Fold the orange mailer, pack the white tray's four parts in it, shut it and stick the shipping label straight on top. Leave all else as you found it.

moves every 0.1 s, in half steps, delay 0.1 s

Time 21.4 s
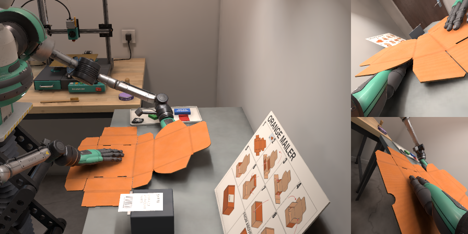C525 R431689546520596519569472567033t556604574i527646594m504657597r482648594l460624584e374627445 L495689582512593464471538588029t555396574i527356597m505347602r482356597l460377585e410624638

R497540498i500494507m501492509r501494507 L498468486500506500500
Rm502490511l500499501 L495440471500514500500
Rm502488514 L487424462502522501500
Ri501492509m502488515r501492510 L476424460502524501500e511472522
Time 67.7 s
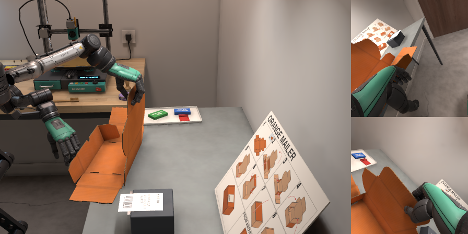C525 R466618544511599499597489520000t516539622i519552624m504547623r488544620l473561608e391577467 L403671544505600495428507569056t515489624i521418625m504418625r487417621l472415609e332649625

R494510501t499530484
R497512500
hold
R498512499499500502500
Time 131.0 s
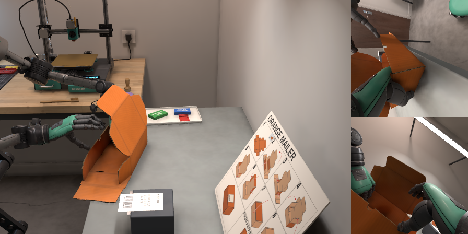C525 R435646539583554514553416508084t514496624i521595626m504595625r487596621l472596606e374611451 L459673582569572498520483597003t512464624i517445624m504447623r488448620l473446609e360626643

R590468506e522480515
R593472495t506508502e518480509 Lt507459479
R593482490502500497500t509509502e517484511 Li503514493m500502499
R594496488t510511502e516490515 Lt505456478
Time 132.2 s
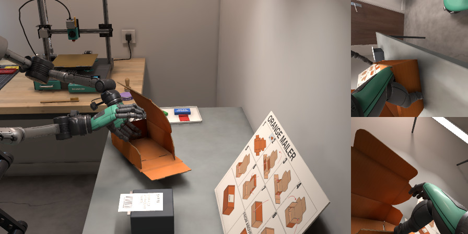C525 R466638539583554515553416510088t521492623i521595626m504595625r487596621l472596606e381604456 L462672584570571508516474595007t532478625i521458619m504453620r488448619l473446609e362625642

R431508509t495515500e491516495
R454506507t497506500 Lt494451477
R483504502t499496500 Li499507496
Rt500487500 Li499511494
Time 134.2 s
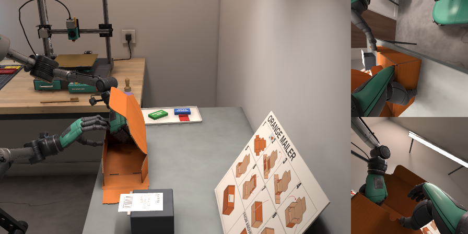C525 R439650547589537527535407511056t515511625i521582625m504582626r487583621l472585609e376615457 L457673580562577515525462589000t522464624i519446624m504452621r488448619l473446609e367622640

L474502500500518503500t498464481i500520490m501502499
L473502499500520503500
Rt501501500 L471502495499520502500m500499500
L473504496499518502500
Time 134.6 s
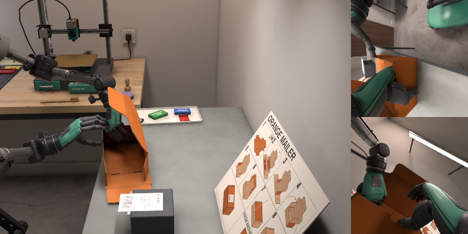C525 R439649547589538527536407511056t515511624i521582625m504582625r487583621l472585609e376615457 L453672580563577509535461586001t527466624i522447624m505454620r488448619l473446609e366622642

L477504494496516502500t492461480i497517491
L481504495496514502500
L484504495496512502500
L487504494t489459479i497515492
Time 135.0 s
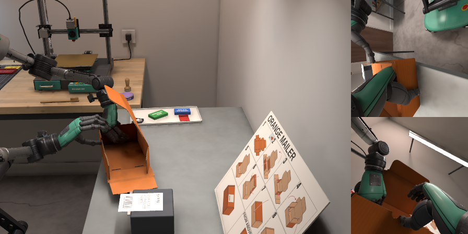C525 R438649547588538527536407511054t515513624i521582625m504582626r487583621l472585609e376615457 L451672580563577507539461584002t529468624i523449623m504453620r488448619l473446609e365622643

Rt500498500
Rt500497500
R511506499
R505506497t499494501
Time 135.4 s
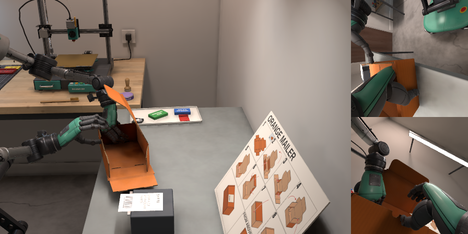C525 R438649548588538527536408511052t516515624i521582625m504582626r487583621l472585609e376615457 L451673580562578508539461583001t527467624i517450622m504453620r488448619l473446609e365622642

R491502495t499494501 Lt490459479
R477498494t498493501 L491502493494512498500i502514493
R469496493 L491502493497514498500t491460479m500501500
R467494494t498496500 L493502497501516498500t491462480
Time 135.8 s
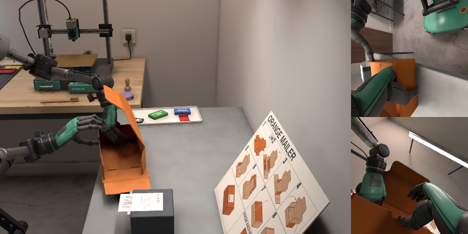C525 R435649547588538527536408511056t516511625i521582625m504582626r487583621l472585609e374615455 L450673579562578506540461583000t525466624i518448623m504452620r488448619l473446609e365622642

R464492494t498501500e493498489 L494504498503520502500t489462480i499515492
R469492493t499503500 L496504499505522504500
R483496496t499504500 L496504502503524502500t489463481i498518491
Rt500504500 L498504503502522501500t492466482i500522490
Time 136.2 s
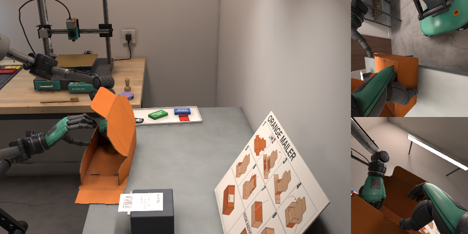C525 R428647545589537527535407511060t514508625i521582625m504582625r487583621l472585609e373615453 L449673578562578500551460576000t523463624i519445624m504453621r488448619l473446609e367621642

Rt501503500 L498504506502520501500i500519491
L498504506502516501500
R500500500
hold
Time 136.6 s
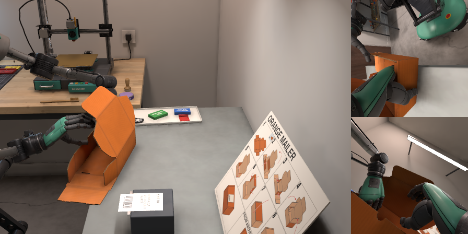C525 R427647545589537527535407511056t515511625i521582625m504582626r487583621l472585609e373615453 L449672578562578492559460570000t524464624i521445624m504453620r488448619l473446609e367621642

L499504502504502501500
hold
Lt490466482
hold
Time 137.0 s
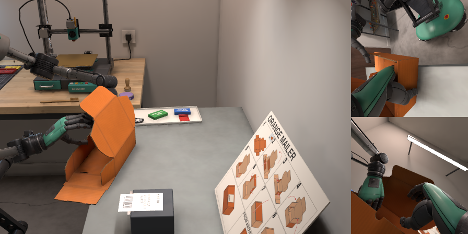C525 R427647545589537527535407511056t515511625i521582625m504582626r487583621l472585609e372615453 L449672578562578492560460569000t524464624i521445624m504453620r488448619l473446609e367620642

hold
R498500499
hold
hold
R500498500 Lt489466482
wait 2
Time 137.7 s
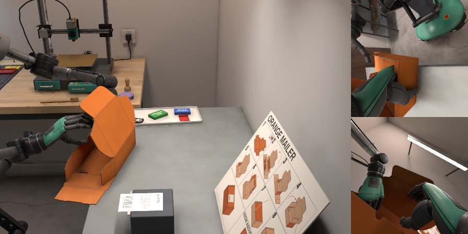C525 R427647545589537527535407511056t515511625i521582625m504582626r487583621l472585609e372615453 L449672578562578492560460569000t524464624i521445624m504453620r488448619l473446609e367620642

L500504503503496500500
L503504502503492500500
L504504501504488501500
L507504501504486501500
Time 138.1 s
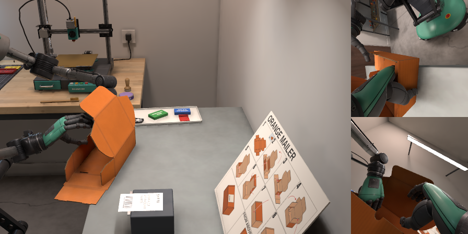C525 R427647545589537527535407511056t515511625i521582625m504582626r487583621l472585609e372615453 L449672578562578494557460571000t524464624i521445624m504453620r488448619l473446609e367621642

L509504502503484500500
L509502502503482500500
L509502502504484501500
L506502502504486501500
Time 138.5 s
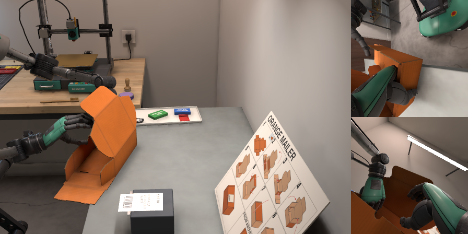C525 R427647545589537527535407511056t515511625i521582625m504582626r487583621l472585609e372615453 L451673578562579502549460578001t523464624i521445624m504452621r488448619l473446609e367621641

L506502502t489466483i499520491m501503499
hold
Lt490466483i499521490m500504498
Li500522489m500506497
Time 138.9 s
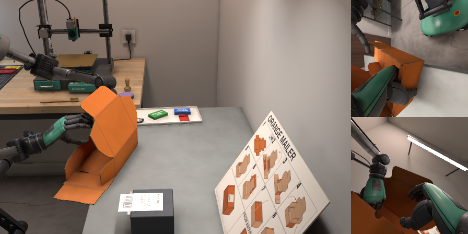C525 R427647545589537527535407511056t515511625i521582625m504582626r487583621l472585609e372615453 L451673578561579504547460579001t521464624i520445624m504450622r488448619l473446609e367621641

L500502503504496498500
L502502504504492498500i499520491
L502502504506488499500
L502502504507484498500
L502502507507480498500i498519491
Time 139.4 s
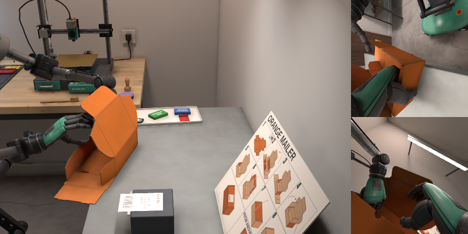C525 R427647545589537527535407511056t515511625i521582625m504582626r487583621l472585609e372615453 L451672578561579506543461581001t522465624i522445624m504451622r488448619l473446609e367621641

L501504508508478499500
L504504508510478500500t491466483i498522489m500506496
L502500504508480499500i501523488
L502500504507482498500
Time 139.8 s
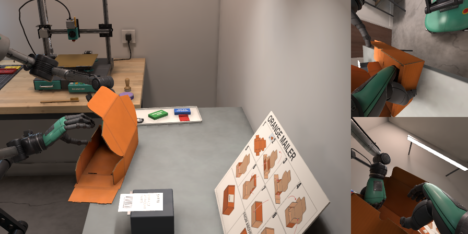C525 R427647545589537527535407511056t515511625i521582625m504582626r487583621l472585609e372615453 L451673580559579516532459586002t520464624i519445624m504450622r488448619l473446609e367622641

Li499521490
hold
L502504504507496498500
Li498520491
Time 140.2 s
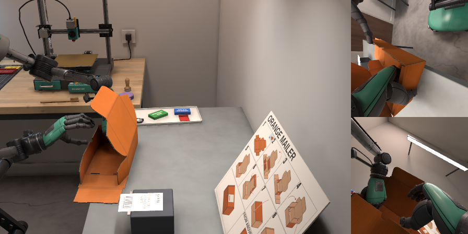C525 R427647545589537527535407511056t515511625i521582625m504582626r487583621l472585609e372615453 L451672580558579518527460588001t521464624i521445624m503451622r488448619l473446609e366622641

hold
Lt495471487i498517492
L500502500t496488496i499507497m501502499
L498498496t500501500i501500500m501500500
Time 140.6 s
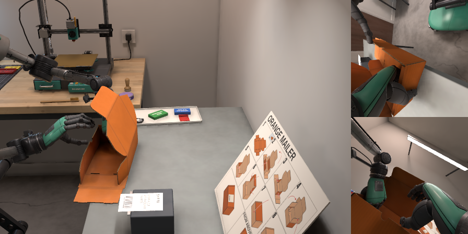C525 R427647545589537527535407511056t515511625i521582625m504582626r487583621l472585609e372615453 L451672580559579519527460588001t521464624i518445624m503451622r488448619l473446609e366622641

L496494492502496501500i503499500m500498500r500499500l500499500
L497494495495494503500t499501500i501498500m499497500r500497500l500497500
L495494496486490504500t499501499i501498500m499497500r500496500l500496500e497498507
L494494498481486505500t498504500i501496501m499495501r500494500l500494500
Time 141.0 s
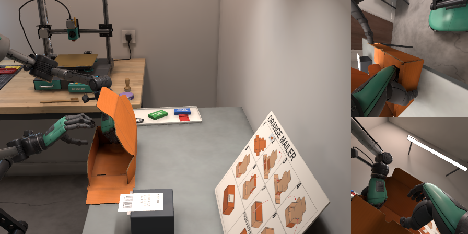C525 R427647545589537527535407511056t515511625i521582625m504582626r487583621l472585609e372615453 L450672579557580519524462589006t523467625i521442624m503449621r488446619l473444609e366622641

L493494499477486507500t495510499i501488501m499487502r500490501l498487500
R500500500 L491494498475486508500t493516500i500480501m500482503r500485502l498483500
R507500501 L491496498474484510500t493519499i500474499m500483502r500482502l500485500
R514502501500502500500 L491496498474484510500t497510500i500478498m501487501l501488500
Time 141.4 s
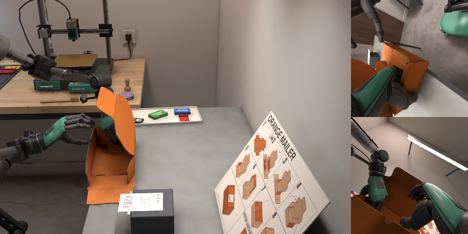C525 R427647545589537527535407511056t515511625i521582625m504582626r487583621l472585609e372615453 L449671578551585511517478596036t517480624i521424625m503433624r488433621l471428609e363624644

R520502503 L494500498478486508500i500490499m501490501r500491500l501493500
R522502505500504500500 L496500499482488506500t500499501i500505501m501493501
R522500505 L497500498489494504500t500499500i499511501m501495500
R520500503500504500500 L498500496494498501500
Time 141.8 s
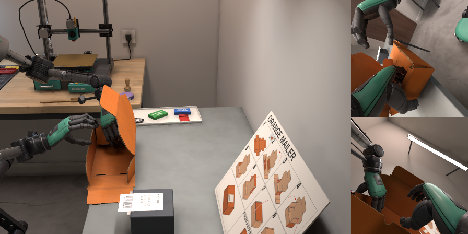C525 R431647546589537525535407511056t515511625i521582625m504582626r487583621l472585609e374616455 L447671578545589502508493599055t515487624i521414625m504420626r488421621l473419609e360625645

R520502503 L500506497m501499500
R520502503500504500500 L501514498m500501500
R522502502 L502520501m500502500
R520500503500504500500e511496512 L503522500
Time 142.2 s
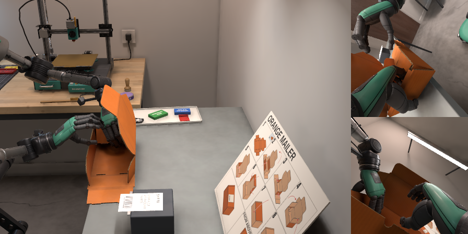C525 R435648546590537524535407510056t515511625i521582625m504582625r487583621l472585609e374616456 L447672577545589501508495600052t515486624i521420625m504418625r488420621l473418609e360626644

R516500502 L502520501502500501500t500497500i501500501m499500500r500503500l500503500
Lt501493500i501502501m500501500r500504500l500504500
L502520504t501493500i501502501r500501500
Lt501493500i501502501m500502500r500501500l500502500
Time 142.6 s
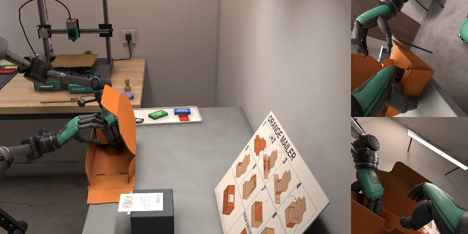C525 R438648547590537522535407509056t515511625i521582625m504582626r487583621l472585609e376616458 L447672576545589500508496600049t515485624i520422625m504419625r488422621l473421609e360626644

Lt500495500m500501500
Lt500497500i501501501l500501500
R504502501 Lt500498500i501500500m500499500
R506502499
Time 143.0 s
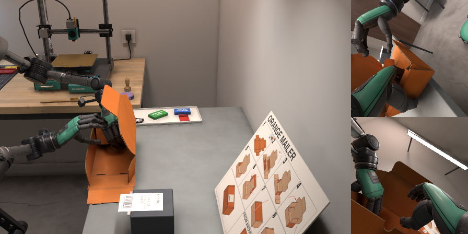C525 R438648547590537522535407509056t515511625i521582625m504582626r487583621l472585609e376616458 L447672576545589499508497600048t515484625i520422625m504421625r488422621l473423609e360626644

R506502499 Lt501498500
Lt501499500
Li501499501
hold
Lr500511500l500512500
Lr497508502l499514500
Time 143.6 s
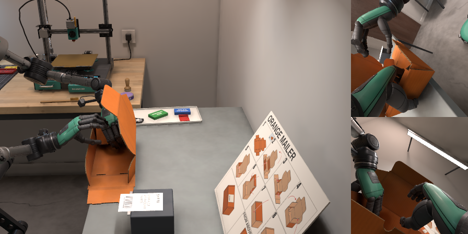C525 R438648547590537522535407509056t515511625i521582625m504582625r487583621l472585609e376616458 L447673576545589499508497600049t515485625i520422625m504420625r488422621l473423609e360626644

Lr496508502l500512500
Lr497508501
Lr498508501
Lr500508501
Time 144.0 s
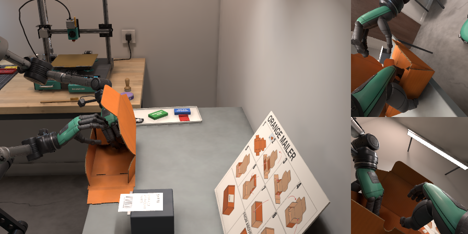C525 R438648547590537522535407509056t515511625i521582625m504582626r487583621l472585609e376616458 L447673576545589499508497600049t515485625i519423625m504420625r484432624l472438610e360626644

Lr503509500
R504502501
hold
hold
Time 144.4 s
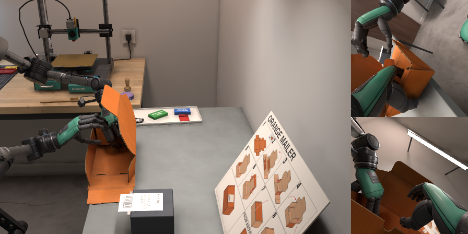C525 R438648547590537522535407509056t515511625i521582625m504582626r487583621l472585609e376616458 L447673576545589499508497600049t515485625i519423625m504420625r486441625l473438610e360626644

hold
R484484472500500503500t500497500i500504500m500504500r500504500l500504500
R471468443501498508500t500491500i500510500m500509500r500509500l500509499
R474470430501496521500t500486500i500514500m500514500r500513500l500512497
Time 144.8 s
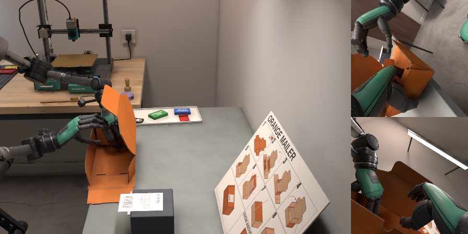C525 R436646543590538522537407509060t515509625i521585625m504585626r487585621l472588609e373613452 L447673576545589499508497600049t515485625i519423625m504420625r486442625l473438610e360626644

R489484437501494531500t500483499i500513500m500516499r500516500l500512495
R499494443501494537500t500483497i500516497m500517498r500517499l500510495e460442435
R501496447502494540500t500484494i500517494m500517495r500517496l500511494e458440441
R503498448500494541500t500485493i500518491m500515493r501512495l500513491e454440445
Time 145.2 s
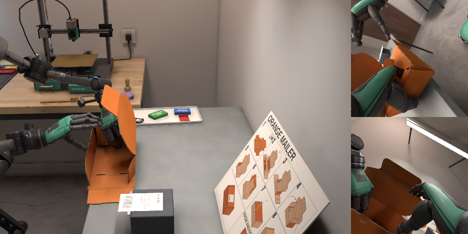C525 R433643531579556526555417511096t515489623i521604624m504605624r487606621l472602603e364601438 L447673576545589499508497600049t515485625i519423625m504420625r486442625l473438610e360626644

R503498448500494541500t500483491i500517489m500516490r500517489l499514489
R506500448502494540500t497483488i500516488m500513491r500517487l498515487
R509502451503496541500t498488490i500511491m500512491
R513506454506498541500t501495494r500507494
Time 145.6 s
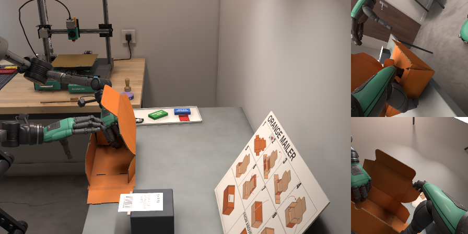C525 R432644520559576529576436513096t513467611i521626610m503624613r487627608l471619591e354591429 L447673576545589499508497600049t515485625i519423625m504420625r486442625l473438610e360626644

R520510459506498541500t502498497i500502498l499504495
R527518466507500539500l499504495
R534522471509504540500
R540528476510508539500
